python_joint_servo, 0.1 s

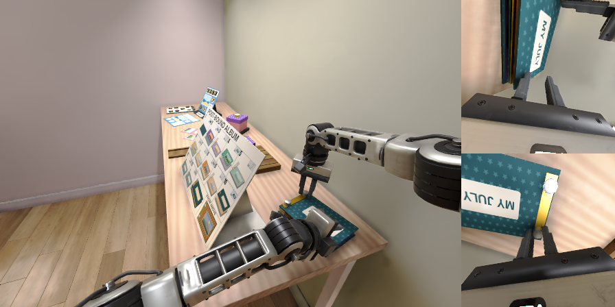R joints 88 28 -107 42 -77 77 -128, 599 -305 850, 0 0 -100, 63 77 0, 18. L joints 47 -12 -73 70 -148 34 100, 432 -300 857, 35 -82 -46, 18 -42 89, 30. Torso joints 378. Base. Camera 129 -8 1277, 87 -8 -49, -9 -100 0
right.servo_j([1.542, 0.494, -1.871, 0.731, -1.349, 1.349, -2.239])
right.gripper.move(0.018)
left.servo_j([0.812, -0.211, -1.271, 1.224, -2.589, 0.586, 1.746])
left.gripper.move(0.030)
torso.move(0.378)
base.move(0.000, 0.000, 0.000)

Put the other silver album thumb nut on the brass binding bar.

right.servo_j([1.540, 0.488, -1.879, 0.718, -1.338, 1.343, -1.759])
right.gripper.move(0.000)
left.servo_j([0.814, -0.211, -1.274, 1.216, -2.582, 0.591, 1.744])
